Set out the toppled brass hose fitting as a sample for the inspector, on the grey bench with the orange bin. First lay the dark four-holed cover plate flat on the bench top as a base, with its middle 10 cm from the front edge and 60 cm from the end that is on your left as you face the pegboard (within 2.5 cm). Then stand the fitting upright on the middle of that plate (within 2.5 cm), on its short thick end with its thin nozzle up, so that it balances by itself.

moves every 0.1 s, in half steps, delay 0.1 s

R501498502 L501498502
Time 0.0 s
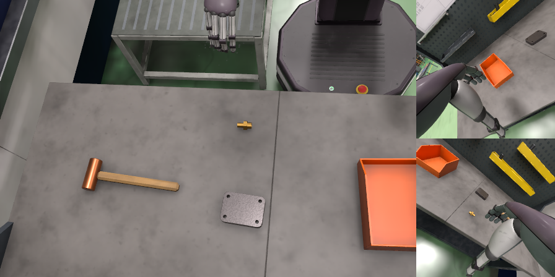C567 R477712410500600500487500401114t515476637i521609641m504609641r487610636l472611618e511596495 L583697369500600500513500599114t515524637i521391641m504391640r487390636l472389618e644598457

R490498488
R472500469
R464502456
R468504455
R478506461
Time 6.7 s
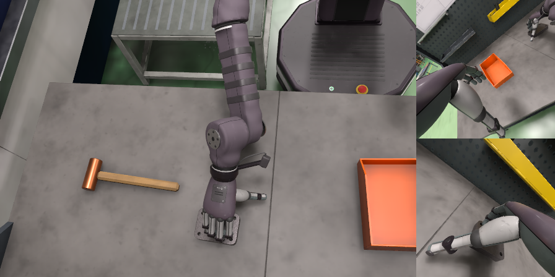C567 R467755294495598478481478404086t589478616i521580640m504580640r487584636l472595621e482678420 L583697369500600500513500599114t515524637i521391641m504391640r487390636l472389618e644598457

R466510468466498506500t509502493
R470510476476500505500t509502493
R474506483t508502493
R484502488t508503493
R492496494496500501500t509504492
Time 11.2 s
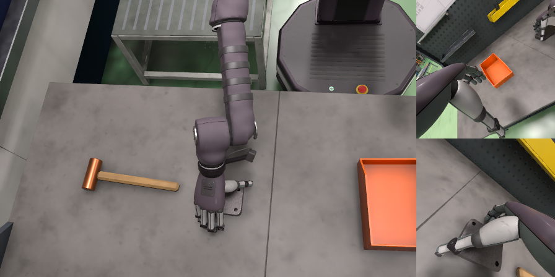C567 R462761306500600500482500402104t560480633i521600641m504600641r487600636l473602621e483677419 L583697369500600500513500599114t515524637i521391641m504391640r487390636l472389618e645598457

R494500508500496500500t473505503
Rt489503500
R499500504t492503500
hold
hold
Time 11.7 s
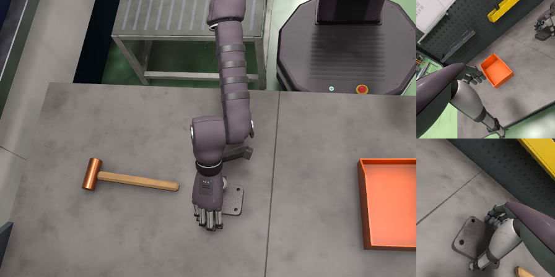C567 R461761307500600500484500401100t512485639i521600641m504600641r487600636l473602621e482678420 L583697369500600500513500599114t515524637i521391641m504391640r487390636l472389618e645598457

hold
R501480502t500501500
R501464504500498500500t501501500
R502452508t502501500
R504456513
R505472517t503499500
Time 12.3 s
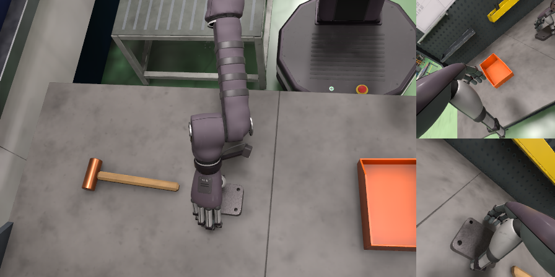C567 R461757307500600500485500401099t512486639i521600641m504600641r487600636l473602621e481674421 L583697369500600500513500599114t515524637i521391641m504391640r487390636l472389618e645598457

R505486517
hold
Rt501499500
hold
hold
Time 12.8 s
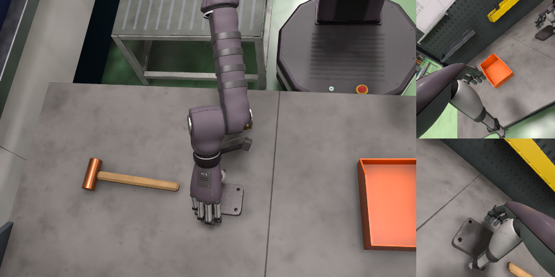C567 R461754310500600500485500401100t515485639i521600641m504600641r487600636l473602621e479669423 L583697369500600500513500599114t515524637i521391641m504391640r487390636l472389618e645598457

R501516502t500506500i500495500m500495500r500495500l500496500
R502532501501498502500
R502542501t500506500i500495500m500495500r500495500l500497499
R502536501t500506500i500495500m500495500r500495500l500497499
R501522502t500506500i500495500m500495500r500495500l500496500
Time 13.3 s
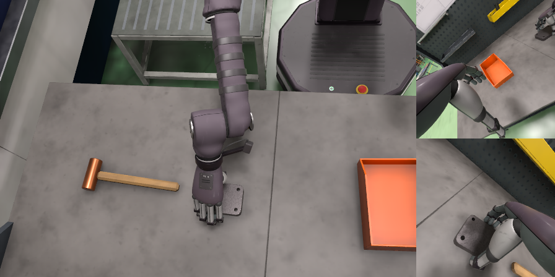C567 R461759310500600500486500401088t515491639i521594641m504594641r487594636l473598621e479672423 L583697369500600500513500599114t515524637i521391641m504391640r487390636l472389618e645598457

Rt500506500i500495500m500495500r500495500l500495500
Rt500505500i500495500m500495500r500495500l500495500
Rt500500501i500495500m500495500r500495500l500495500
Rt500505501i500498500m500499500r500499500l500495500
Rt501519500i500492499m500496499r500498500
Rt501532499i500486499m500493499r500497499
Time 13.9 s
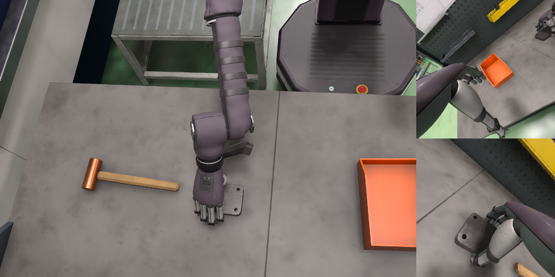C567 R461761310500600500486500401077t515496640i521588641m504588641r487588636l473588621e480674422 L583697369500600500513500599114t515524637i521391641m504391640r487390636l472389618e645598457

Rt501534497i499483498m500491498r500496499
Ri499482498m500490498l500499500
Rr501495500
Rm500490499
hold
R502494501
R502488501
R507476504
R515462510e491468511
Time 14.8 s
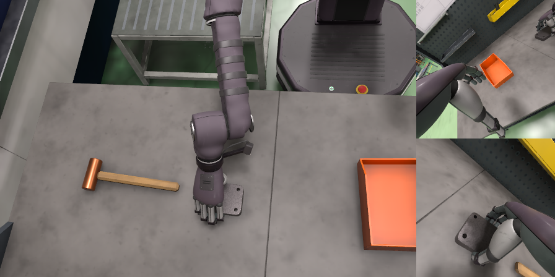C567 R461761310500600500486500401074t515499640i521588640m504589641r488589636l473586621e480674422 L583697369500600500513500599114t515524637i521391641m504391640r487390636l472389618e645598457

R533452521
R556450536
R582454551
R602468564e520392519
R609480572e515410523
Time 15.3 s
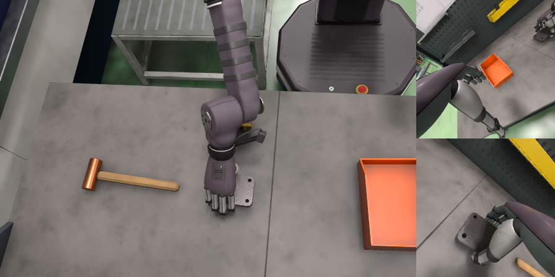C567 R471755316499600500486500401074t515499640i521588641m504589641r488589636l473586621e479661426 L583697369500600500513500599114t515524637i521391641m504391640r487390636l472389618e645598457

R612490577
R615492579
R616492576499500498500
R616490574
R615490572
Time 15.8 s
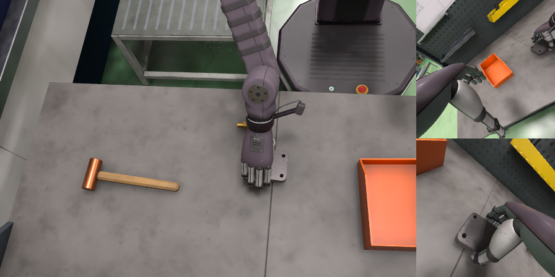C567 R494755331499600500486500401074t516499640i521588641m504589641r488589636l473586621e478647432 L583697369500600500513500599114t515524637i521391641m504391640r487390636l472389618e645598457

R615490572
R616490574
R618490574
R616492574
R608496568
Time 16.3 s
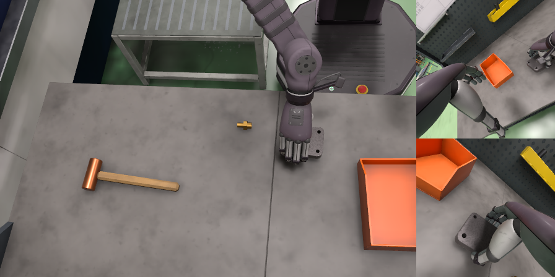C567 R518755347500600500486500401074t516499640i521588641m504589641r488589636l473586621e476645435 L583697369500600500513500599114t515524637i521391641m504391640r487390636l472389618e645598457

R595504562
R572516547
R547526532
R526526517500498500500
R510518507
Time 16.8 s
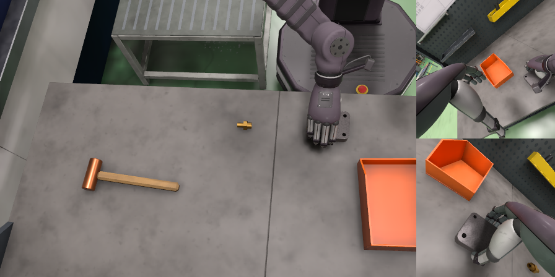C567 R534759357500600500486500401074t516499640i521588641m504589641r488589636l473586621e479647432 L583697369500600500513500599114t515524637i521391641m504391640r487390636l472389618e645598457

R505506503
hold
hold
hold
R501490502t499532497r499495500
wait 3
R501490502
hold
hold
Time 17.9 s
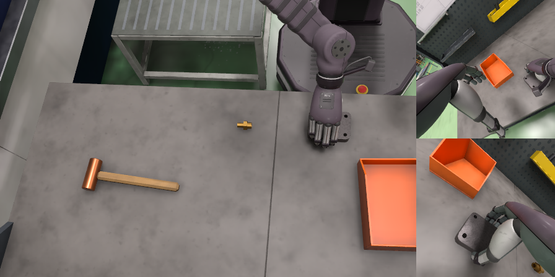C567 R535761358500600500487500401074t515499640i521588641m504589641r487589636l473586621e478650430 L583697369500600500513500599114t515524637i521391641m504391640r487390636l472389618e645598457

hold
R501498502t499523499i500487499m500493499r500497500
Rt500507500i500496500m500498500r500499500
Rt500499500i500501500m500501500r500501500l500501500
Rt500497500i500503500m500503500r500504500l500504500
Rt500494500i500505500m500505500r500506500l500507500
Rt500489500i500510500m500509500r500508500l500508500
Rt500492500i500505500m500504500r501504500
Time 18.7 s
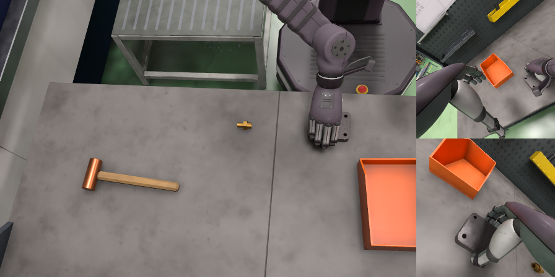C567 R535761357500600500487500401082t515495640i521592641m504592641r487593636l473591621e478650430 L583697369500600500513500599114t515524637i521391641m504391640r487390636l472389618e645598457

R501500502t500497500i500501500l500505500
R501498502l500504500
R501490502
R501476502
R497452503
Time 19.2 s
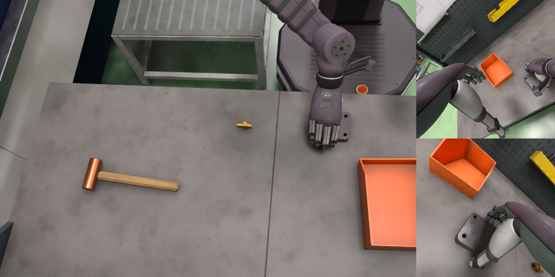C567 R535761358500600500487500401093t515488640i521596641m504596641r488597636l473599621e478649431 L583697369500600500513500599114t515524637i521391641m504391640r487390636l472389618e645598457

R488434503
R472426504
R460436506
R466456504
hold
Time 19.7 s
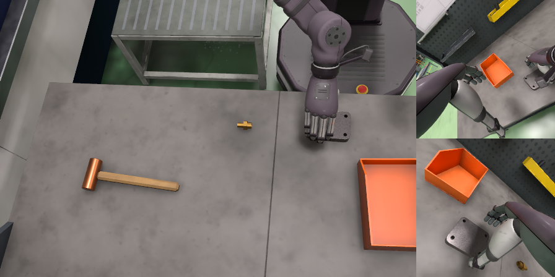C567 R530748358500600500487500401093t515488640i521596641m504596641r488597636l473599621e479639437 L583697369500600500513500599114t515524637i521391641m504391640r487390636l472389618e645598457

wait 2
Rm500500499
Ri500501500m500498499
Rt500497499i499504500m500482494r500490499l499497501
Rt500492499i497509500m501458478r501458486l498476500
Rt500489498i495511500m502447456r502441459l501441483
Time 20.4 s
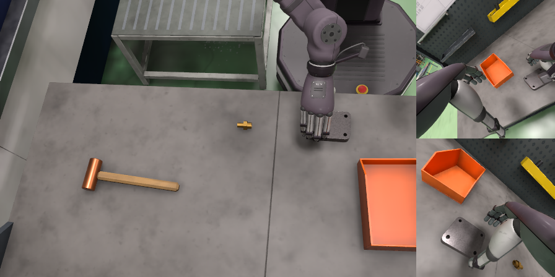C567 R529747358500600500487500401091t515487640i520598641m504590639r488594636l473599621e478637439 L583697369500600500513500599114t515524637i521391641m504391640r487390636l472389618e645598457

Rt500491498i496508500m502463454r503453443l505438452
Rl506465445
hold
Rm500499492r501499492l502501488
Rt500501501i500499500r500500493l501500496
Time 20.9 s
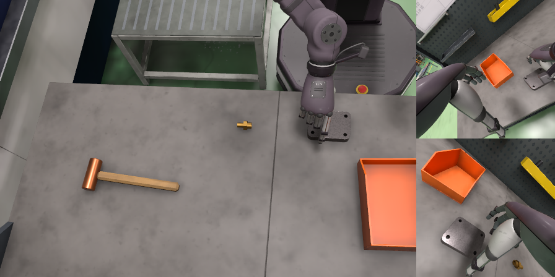C567 R529747358500600500487500401082t515475637i515609641m506536586r491532577l477531566e478637439 L583697369500600500513500599114t515524637i521391641m504391640r487390636l472389618e645598457

R487498504501500496500t500511503i500488500l500500498
R466498504500502485500
R435498505500502473500t500515502i500489500
R411498508499502463500t500509500i500489500
R394498508500502456500i499489500
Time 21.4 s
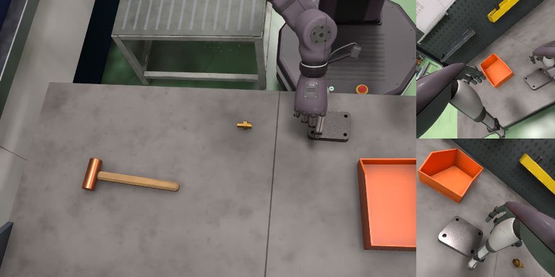C567 R525747358506600500486501401064t515487640i515597641m506535580r491532570l478532563e474637443 L583697369500600500513500599114t515524637i521391641m504391640r487390636l472389618e645598457

R388496510501502454500i500489500
R384498511500502452500t500506498i500488500
R386500511500502452500t500510500i500488500
R386508511500504452500t500511500i500495500e480514525
R390514507500504452500t500510500i500496500
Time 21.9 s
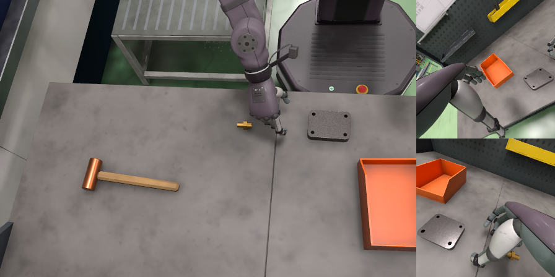C567 R503747360538592501486507401042t515499640i515577641m506535580r491532570l478532563e463640458 L583697369500600500513500599114t515524637i521391641m504391640r487390636l472389618e645598457

R394522508499502454500t500508500
R405530509500502456500t500499500i500493499m500500499
R419532509500502465500t500509500i501484496m501500496r500501497l500501497
R436534508501502475500t500501500i500501500m501500500r501500500l501500500
R456526507i500505501r500500501l500500501
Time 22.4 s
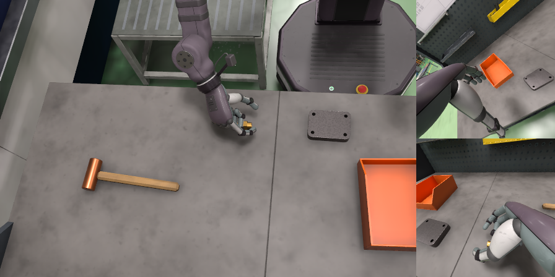C567 R483751361565576500487512402027t515509640i515567640m506535579r491532569l478532562e459647456 L583697369500600500513500599114t515524637i521391641m504391640r487390636l472389618e645598457

R474518504500500494500t500498500i500509502m500500502
R488508501i500503500
hold
hold
R501498502
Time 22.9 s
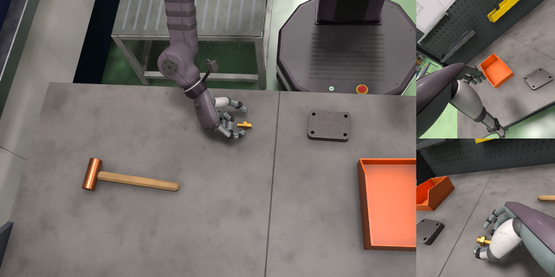C567 R477755362570571500487513402029t515510640i515573640m507535580r491532570l478532563e458653454 L583697369500600500513500599114t515524637i521391641m504391640r487390636l472389618e645598457

Re495504506
hold
hold
hold
R504518501t500505499i500496500
R505536503498500501500
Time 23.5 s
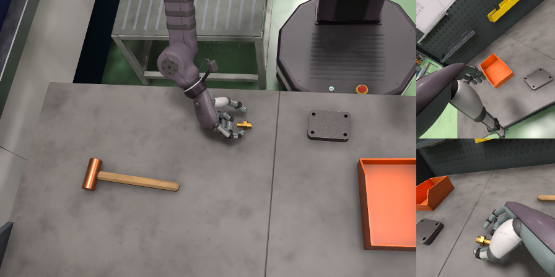C567 R477755362570571500487513402029t515510640i515573640m507535580r491532570l478532563e457653455 L583697369500600500513500599114t515524637i521391641m504391640r487390636l472389618e645598457

R505546503t500505500i500496500
R504538501t500503500i500496500
R502522501t500503500i500496500
Rt500503500i500496500
R501506504t500503500i500496500
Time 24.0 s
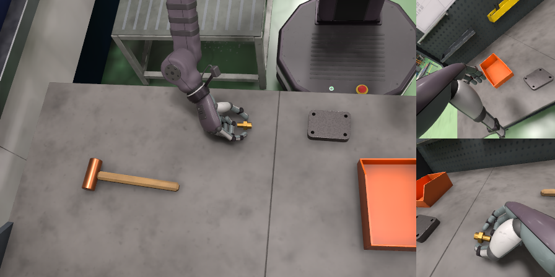C567 R477762361570571499487512401019t515517639i516566640m507535580r491532570l478532563e456658454 L583697369500600500513500599114t515524637i521391641m504391640r487390636l472389618e645598457

Rt500504500i499497500
Rt500504500i499497500
Rt500504500i499497501
Rt499504500
Rt499504500i499497501
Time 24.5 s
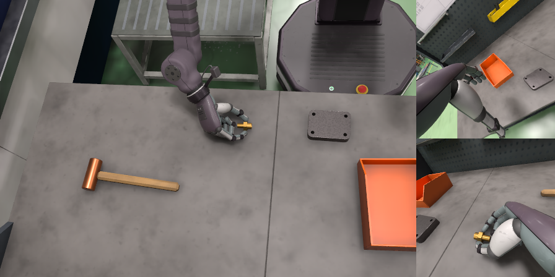C567 R477762361570571499487511401011t515522639i516561640m507535580r491532570l478532563e456659454 L583697369500600500513500599114t515524637i521391641m504391640r487390636l472389618e644598457

Rt500504500i500496500
Ri500497499
Rt501508498i501491497m500500497r500500497l500500497
Rt501514496i501486494m500500496r500500496
R506494505501498502500t501514496m500500496l500500497
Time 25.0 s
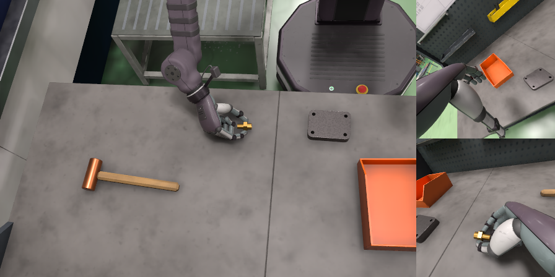C567 R477762361570571499487511401007t515525640i516558640m507535579r491532569l478532562e456659454 L583697369500600500513500599114t515524637i521391641m504391640r487390636l472389618e644598457

R514476504497496505500t501515496i501486495m500500496r500501496l500501497
R520460503491488511500m500500496l500501497e502472514
R525448501482480518500t502510498i501491498m500500496r500501497l500501497e500470521
R527450500477474521500t501505499i500495499m500500496r500501497l500501497
R531452499474470524500t502507498i501493498m500500496r500501497l500501497
